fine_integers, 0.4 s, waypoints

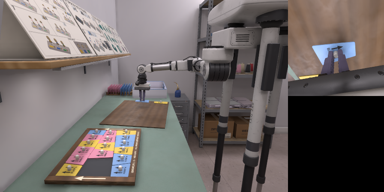R 604 -455 67, 1 -1 -100, 99 -15 1, 12. Base. Camera 554 872 410, 3 -97 -23, -100 -3 -1
60423,-45476,6652,23791,20357,15,1151,0,0,0

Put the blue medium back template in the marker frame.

63281,-29426,7486,23499,20721,17,0,-1,0,1
